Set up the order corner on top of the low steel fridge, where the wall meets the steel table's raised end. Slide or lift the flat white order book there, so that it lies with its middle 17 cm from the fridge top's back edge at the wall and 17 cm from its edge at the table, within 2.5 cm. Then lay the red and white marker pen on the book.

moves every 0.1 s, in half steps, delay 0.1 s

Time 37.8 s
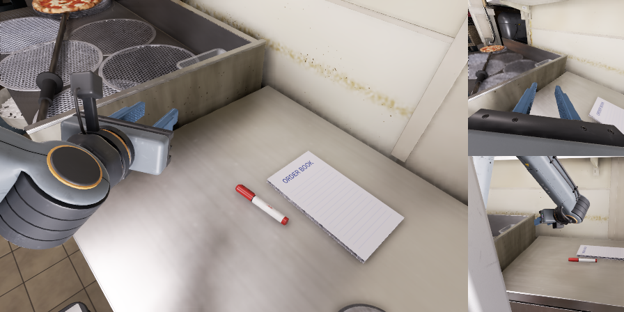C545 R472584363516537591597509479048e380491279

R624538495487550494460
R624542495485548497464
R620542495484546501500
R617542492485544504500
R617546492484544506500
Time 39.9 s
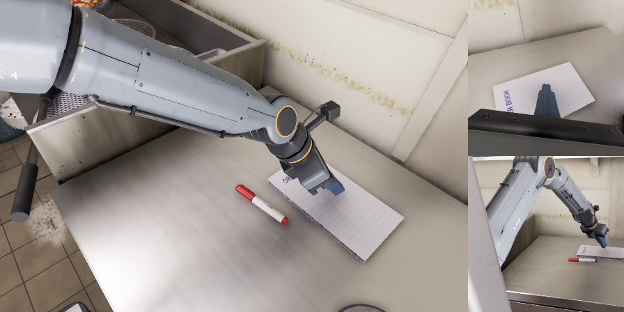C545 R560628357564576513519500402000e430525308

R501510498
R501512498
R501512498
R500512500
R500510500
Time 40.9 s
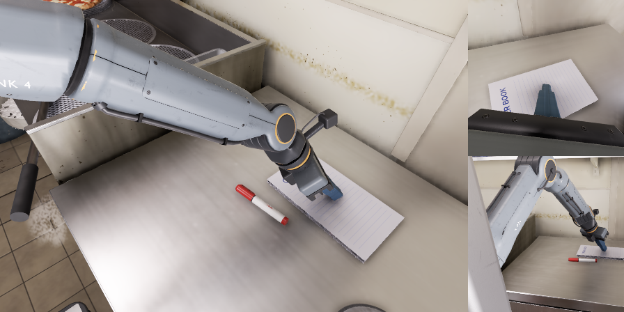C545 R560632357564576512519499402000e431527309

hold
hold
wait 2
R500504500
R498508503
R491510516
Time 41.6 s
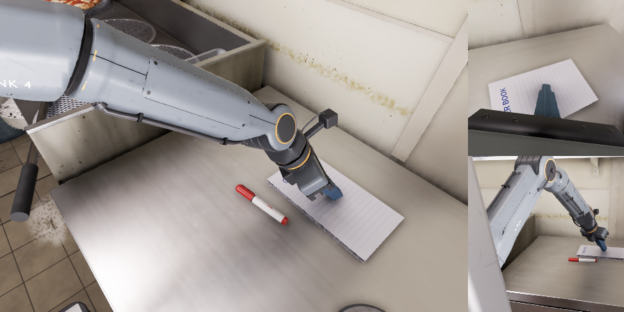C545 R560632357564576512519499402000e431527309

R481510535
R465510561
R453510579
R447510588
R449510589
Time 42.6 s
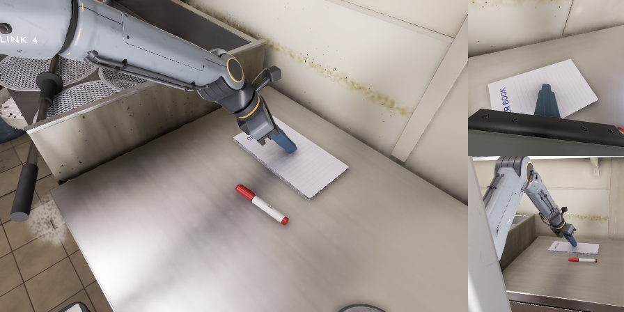C545 R539632395565575512519499402000e422528326

R450512584
R460512569
R472512548
R485512526
hold
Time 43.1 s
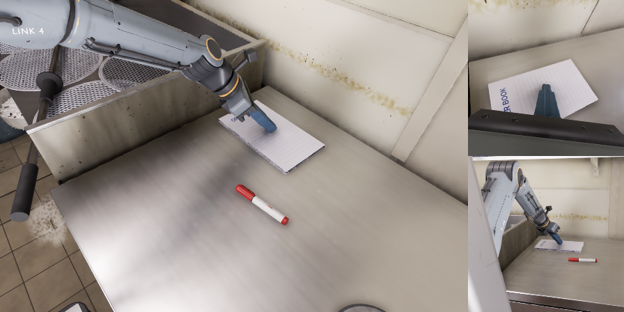C545 R529632413565575512519499402000e417533336

hold
R495486489504510501540
R493462471507522500540
R489444434507534500540
R484450399503546502540
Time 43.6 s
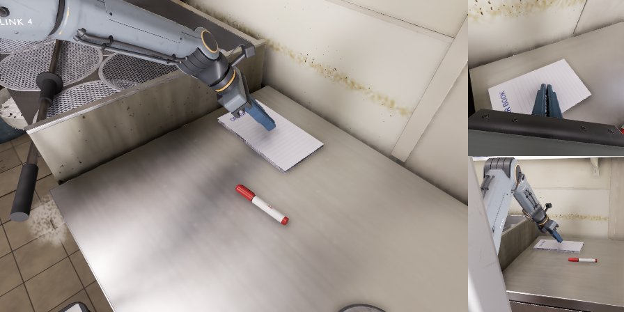C545 R527626406566575505504503400025e414527333

R479460382503550502539
R476476372502552501500
R475488367498554499500
R474500368497554498500
R475512377493552495500
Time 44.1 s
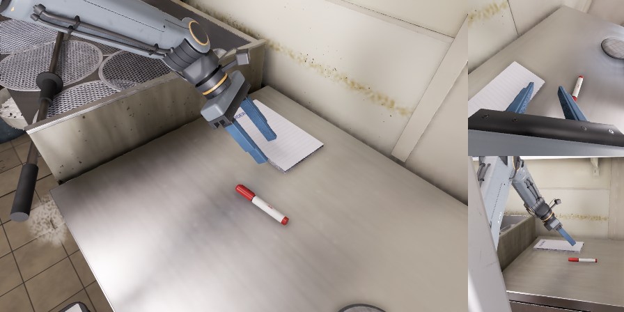C545 R521620375562575479461506408064e410518326

R476522389492548494500
R483530425492536497500
R491528460494522498500
R496520485496510499500
hold
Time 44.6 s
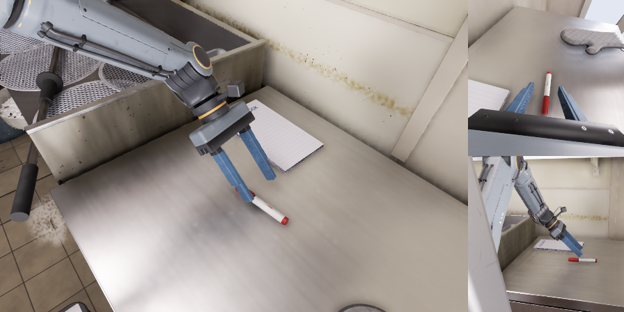C545 R517626354554572456434504425064e413519324

hold
hold
R502506497
R506514492499500502500
R507526486496500502500
R507534486496500502500
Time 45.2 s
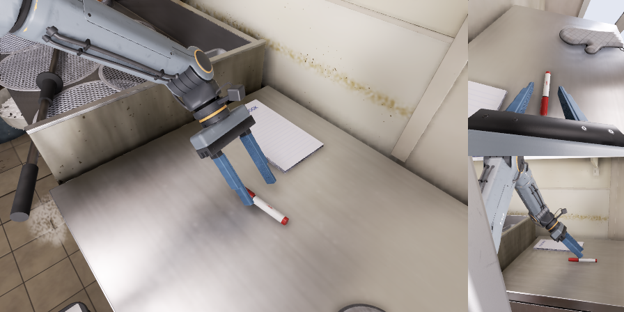C545 R517628353553572455434503425064e414520325

R505530489
R505520493499500502500
R502510497
hold
hold
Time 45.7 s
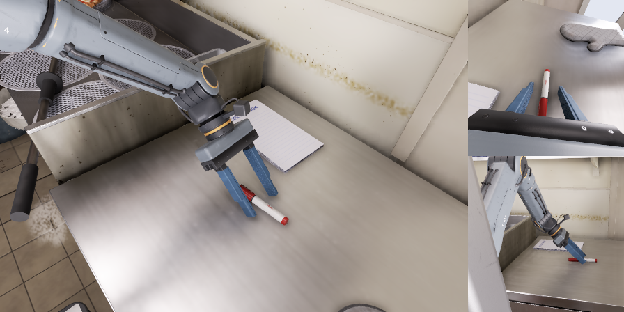C545 R519634351552572454434500425064e417524326

hold
R500500500500500500460
R500500500500500500460
R500500500500500500460
R500500500500500500460
R500500500500500500460
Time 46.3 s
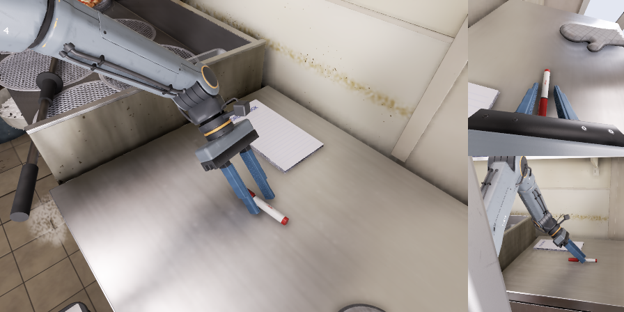C545 R519634351552572454434500425031e417524326

hold
hold
hold
R500496500
R501482503501500498500
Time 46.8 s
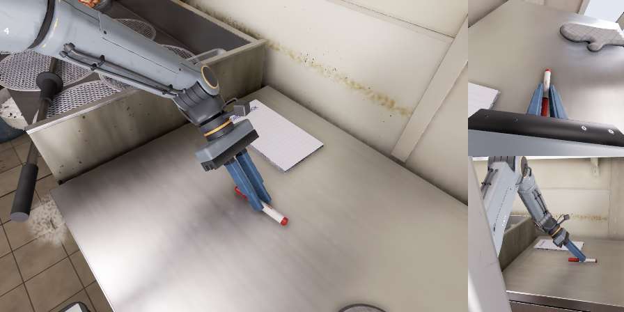C545 R519634351552572454434500425016e417524326

R504466512503498495500
R508448542506488495500
R514438572509476497500
R518448597507460500500
R521466611503448502500
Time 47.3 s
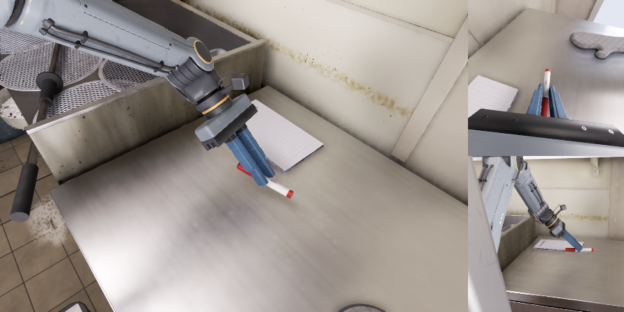C545 R522621365561572468448506415016e412519325

R519482617501444503500
R520492620500444500500
R519506622498442499500
R518516619497444498500
R516530611495452497500
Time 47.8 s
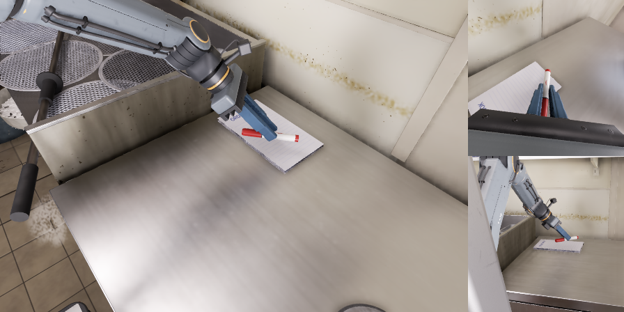C545 R527619395569572497493503400016e411521328

R514544597495462497500
R509544564498478499500
R504538529500490500500
R502524508
hold
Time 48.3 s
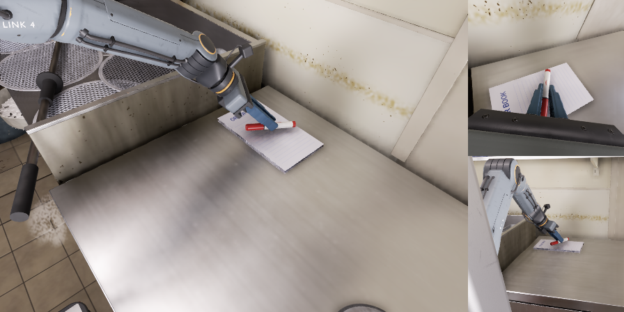C545 R529629413569572511516500401016e416531336

hold
hold
R501504503
R499508504
R499510504
R501508503
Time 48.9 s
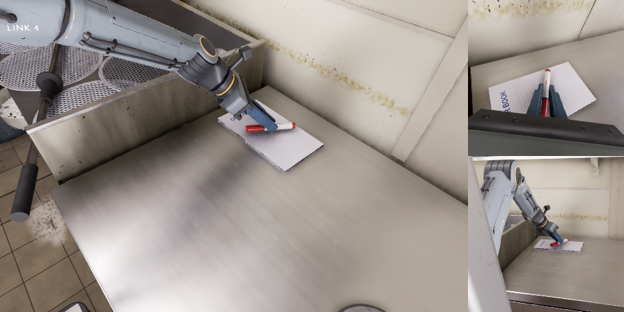C545 R529631413569572511516500401016e416532336

R501506503
hold
hold
R500500500500500500500
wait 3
R500500500500500500540
R500500500500500500540
R500500500500500500540
R500500500500500500540
R500500500500500500540
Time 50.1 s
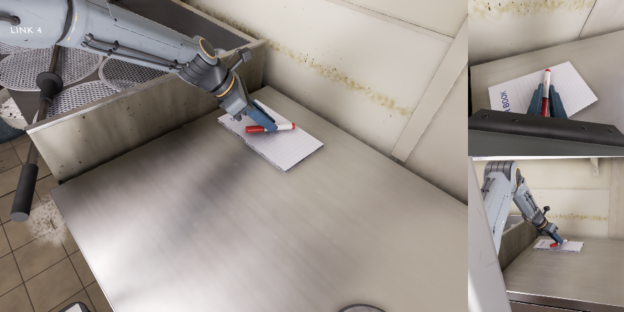C545 R529631414569571511516500401021e416532337

R500500500500500500538
hold
hold
hold
hold
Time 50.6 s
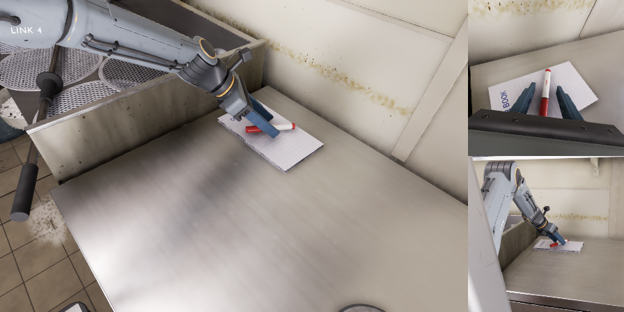C545 R529631414569571511516500401064e416533337

hold
R499492497
R497480493502500501500
R491458489503500499500
R482436488504500498500
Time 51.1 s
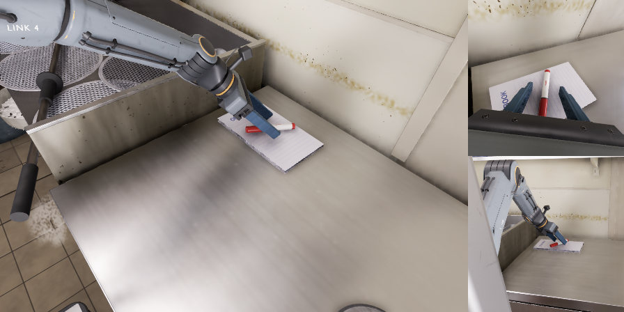C545 R529629413569571512516500401070e416531336

R468420490504498498500
R456410494502498497500
R451418498502496497500
R452432503504494498500
R462450503
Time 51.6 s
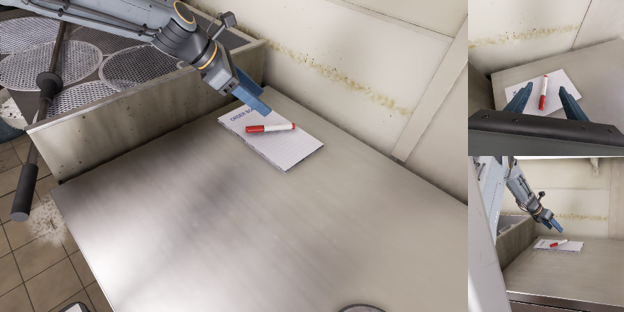C545 R518607411571569516519504402070e403514326

R473470504501498498500
R488488504
R496494502
hold
hold
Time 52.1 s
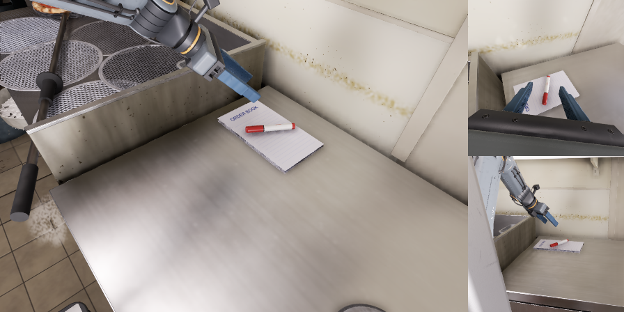C545 R513601412571568518521504402070e400511324

hold
hold
hold
hold
hold
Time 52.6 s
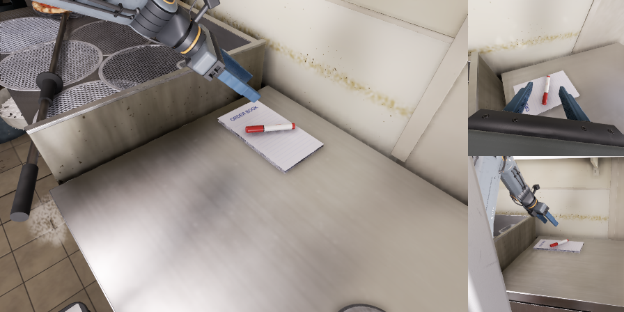C545 R513601412571568518521504402070e400511324

hold
hold
hold
hold
hold
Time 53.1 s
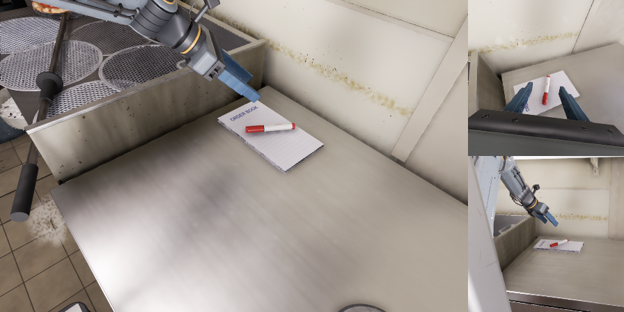C545 R513601412571568518521504402070e400511324

done
